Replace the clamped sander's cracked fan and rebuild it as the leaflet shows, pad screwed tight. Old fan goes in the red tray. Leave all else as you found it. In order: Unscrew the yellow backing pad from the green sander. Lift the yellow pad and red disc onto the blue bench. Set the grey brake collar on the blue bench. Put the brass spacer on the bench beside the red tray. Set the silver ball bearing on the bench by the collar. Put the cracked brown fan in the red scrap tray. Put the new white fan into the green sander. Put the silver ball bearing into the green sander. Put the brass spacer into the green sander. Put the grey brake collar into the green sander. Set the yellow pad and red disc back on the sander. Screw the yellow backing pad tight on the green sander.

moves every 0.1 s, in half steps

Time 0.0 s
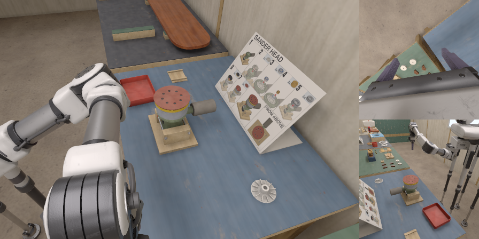C547 R484615270500600499511501599110e458586352

hold
B500499502
B501496507
B502492515
B503487523
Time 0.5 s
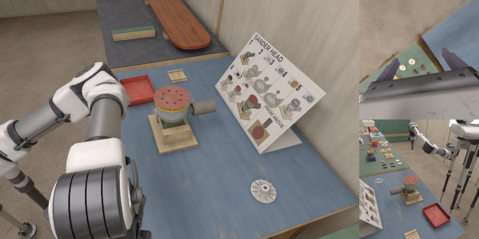C547 R485615272500600499509501600110e458586353

B504483531
B505479538
B506475544
B507472550
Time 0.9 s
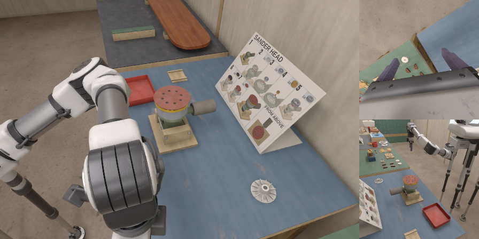C547 R490615281500600499499501600110e455586359

B508469557
B509466562
B510463567
B510461571
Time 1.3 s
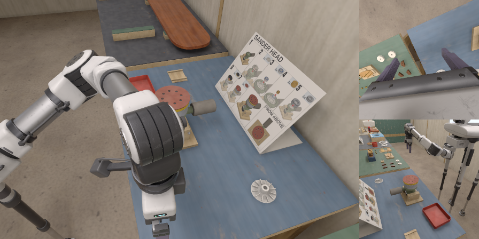C547 R497615296500600499481501598110e448586367

B511459575
B512457578
B512456581
B512455582
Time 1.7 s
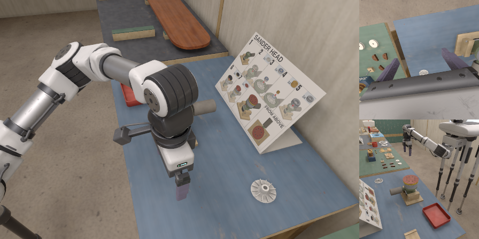C547 R502615317500600499460501591110e438586375

B513455583
B513455583
B513455582
B512456580
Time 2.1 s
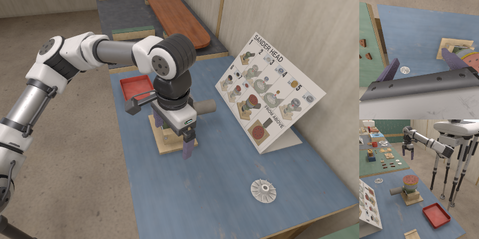C547 R501615341500600499439501579110e425586382

B512457578
B511459576
B511460573
B510463568
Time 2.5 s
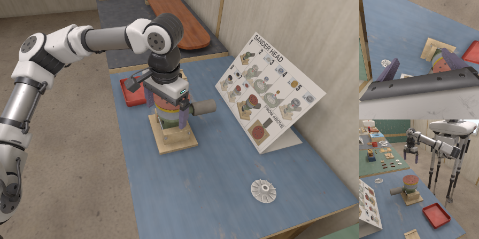C547 R495615362500600499423501564110e413586385

B509465563
B508468558
B507471552
B506475546
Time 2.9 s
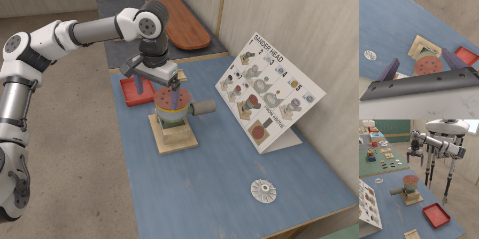C547 R488615376501600499413501550110e403586385

B505479539
B504483532
B503487524
B502491517
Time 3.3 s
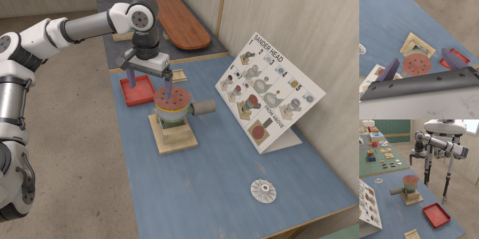C547 R483615384501600499409501541110e397586385

B501495509
hold
hold
hold
hold
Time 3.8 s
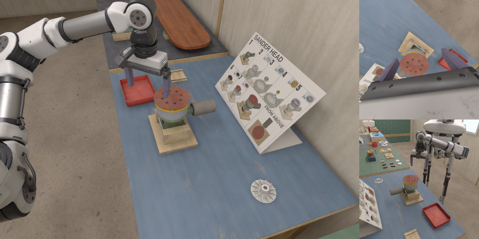C547 R482615386501600499408501539110e396586385

R502500502500482498460
R504498503498462496460
R506496503497444494460
R511496505495434493500
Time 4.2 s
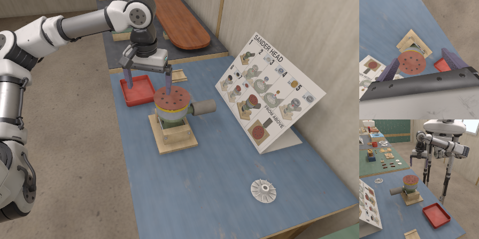C547 R483615386503600498401503516109e395584384

R511498507495426493500
R511498507495422493460
R511496507497420492460e489482489
R511496507497420492460e494498497
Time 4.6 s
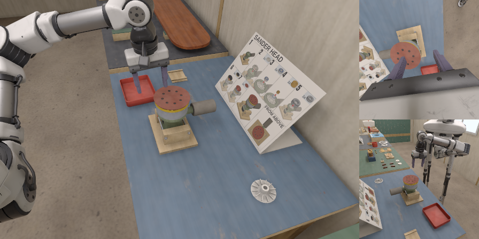C547 R485614387509600499408508462070e393580381

R511498509497422492460e496508502
R511500509495422491460e497514506
R511500509495420491460e496502500
R509500509495420493470e499510504
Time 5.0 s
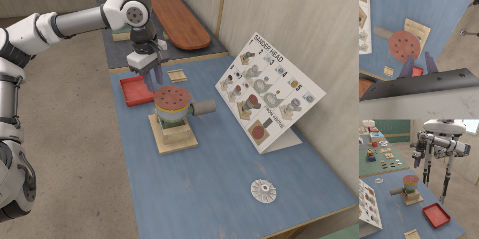C547 R487614389515599502444510418030e392582382

R511500507495422491500e500506502
R511502507491422489500e501512506
R511502507487422490500e499514506
R511502507484422488500e496508502
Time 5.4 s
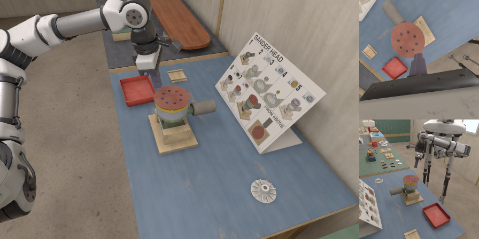C547 R490614391519598504498505400000e392584383

R511502507484422488500e494506501
R511502507484422486500e495514505
R511504509482424486500e495512505
R511506509482424486500e490500497
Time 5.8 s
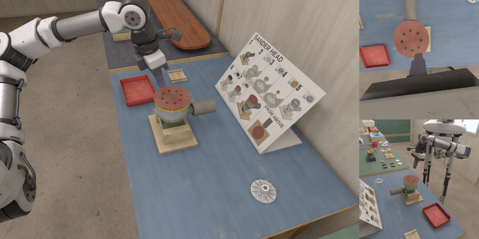C547 R492614392525597505551491414000e391586383

R511504507482422488500e494510503
R511504507484422488500e497514504
R511506509484426488500e496504500
R509506509484430488500
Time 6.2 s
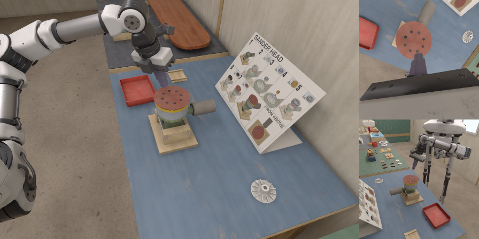C547 R494616394530595508586477455000e390587384

R507504505487440490500e496494497
R504504503491454491500e501514506
R502502502495476495500
R502500502498492498500
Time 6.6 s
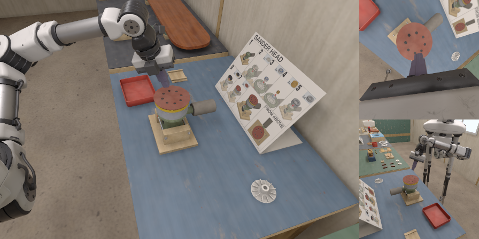C547 R495616395532594512594469488000e390588384

hold
hold
hold
R512512502
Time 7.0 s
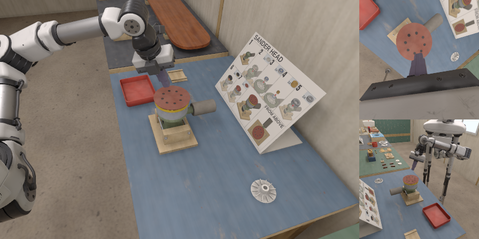C547 R496616395532594511594469489000e390588384

R527524505e524514511
R543538507
R552546510
R554546509
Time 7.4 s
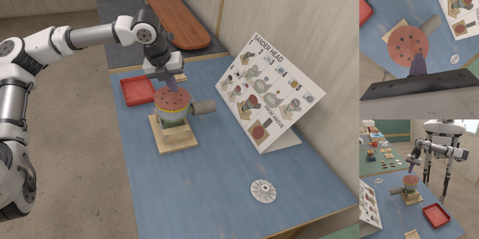C547 R503623396532594511594469489000e397591387

R547540506
R533534506
R521528503
R510526501
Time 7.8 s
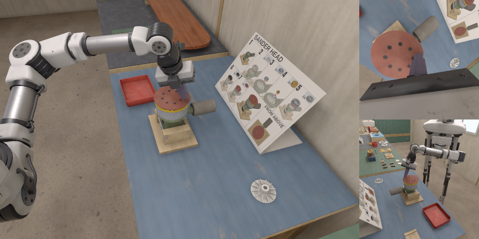C547 R511631397532594511594469489000e403594388

R506524503
R507516521502502500500
R506510548502504500500
R481510575
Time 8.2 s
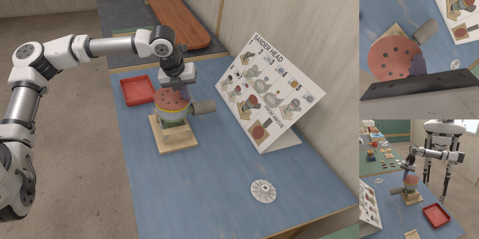C547 R513633401533594512594469487000e405595389

R446510585500502502500
R406510556
R392512505
R413512446
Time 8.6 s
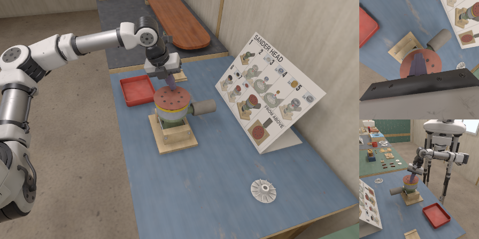C547 R498633412533594512594468486000e392597388

R454512409e446500485
R514512402
R563512420
R595512470
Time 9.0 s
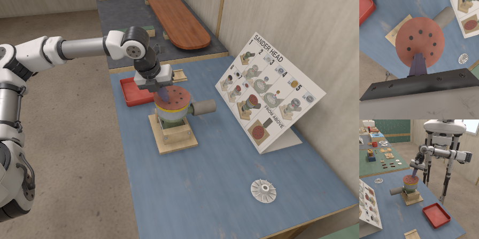C547 R497632394533594512594469486000e389595386

R600512524498500500500
R568510574
R521510600
R461510594
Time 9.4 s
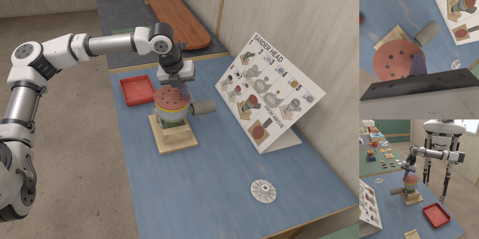C547 R511632404532594511594469486000e404595389

R417510565
R398510507
R407510453e409510479
R455512413
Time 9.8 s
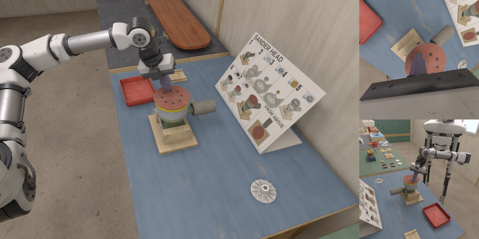C547 R494632408533593512594468487000e387597386

R506512403
R559510424
R592510464
R594510523
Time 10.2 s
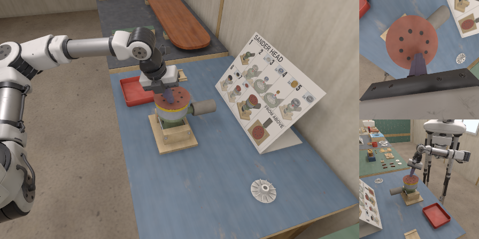C547 R502632394533594512594469486000e394594387

R569510568
R517508591
R469508589
R428508555
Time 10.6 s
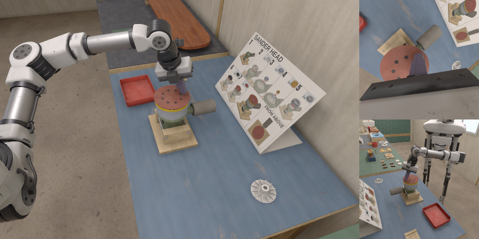C547 R509632408533594511594469486000e401595389

R409510511
R423510461
R455510427e450500486
R504510419e498496498
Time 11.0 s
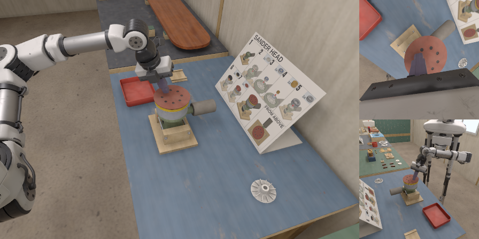C547 R494632404533593512594468487000e386596386

R546510432
R575508469
R580510512
R555510554
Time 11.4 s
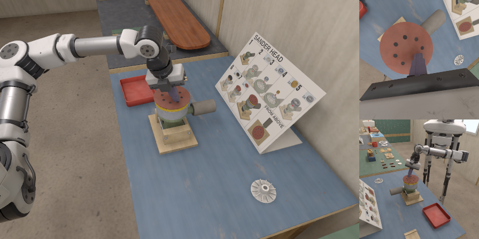C547 R506632396532594511594469486000e398594388

R521508574
R477508573
R449508557
R454508534
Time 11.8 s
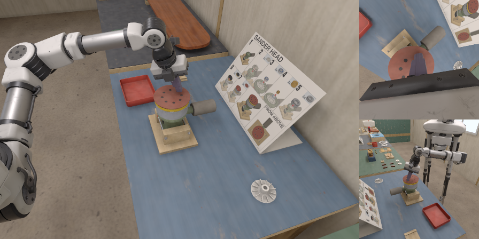C547 R505632409533594511594469486000e398596388

R476508515
hold
hold
R468508486
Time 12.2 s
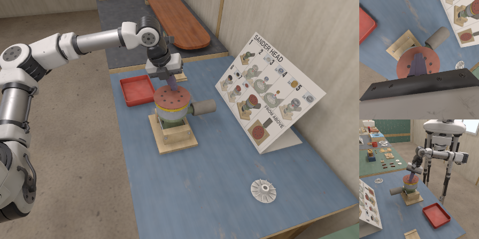C547 R502632410533594511594468486000e395596388

R445510465
R458510435
R497512424
R540512437
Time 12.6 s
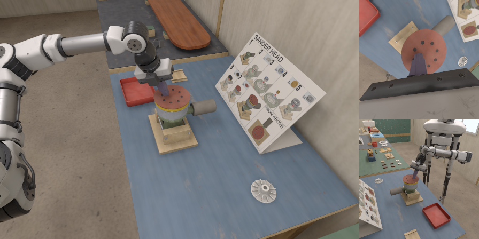C547 R495632400533594512594469487000e387595386

R568512463
R575510507
R562510547
R523510572
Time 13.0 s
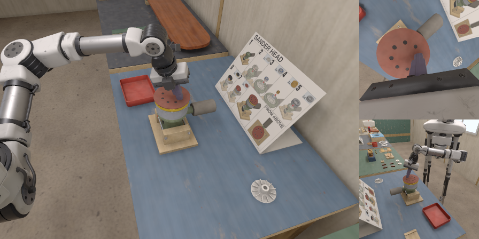C547 R508632399532594511594470486000e400593388

R483510575
R446510553
R424510520e435518492
R428512475
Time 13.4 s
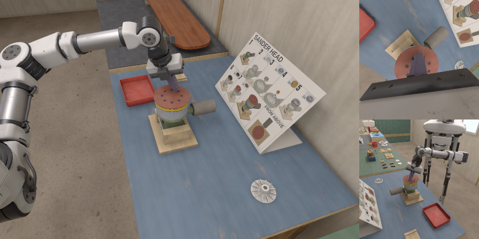C547 R501631409533594511594468486000e394595387

R452512441
R493512426
R532512432
R564512462
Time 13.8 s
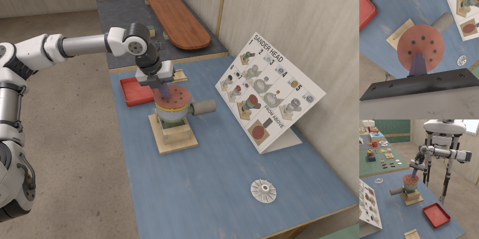C547 R497631398533594512594469487000e389594386

R579512500
R562512543
R531512571
R487510574
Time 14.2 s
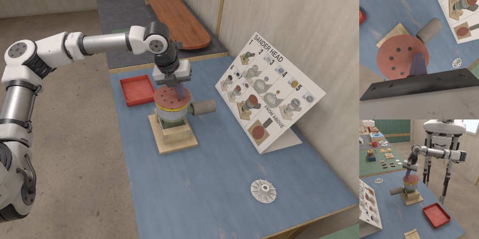C547 R509631402532594511594469486000e401594388

R451510559
R426512521
R421512484
R446512454
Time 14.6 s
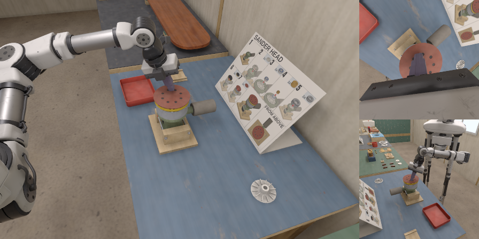C547 R497631408534593512594468486000e390595386

R473512443
R494512450
R503512463
R505510479
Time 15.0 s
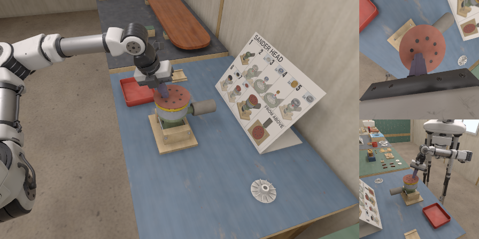C547 R495632399533593513594468487000e386594385

hold
hold
hold
hold
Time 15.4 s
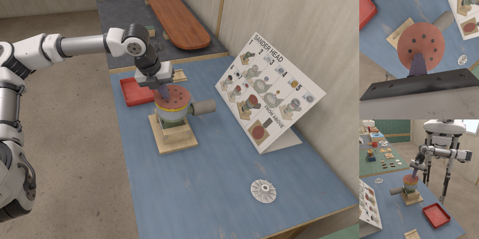C547 R495632398533594512594469486000e387593385

R505508489
R510508483
hold
R505506491
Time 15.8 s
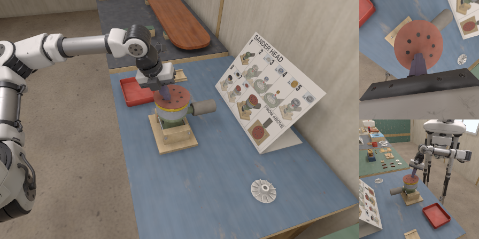C547 R496632397533594512594469486000e388593385

R503498496495502495500
R503488496494502487500
R498476498493502479500e468536500
R492468499495504474500
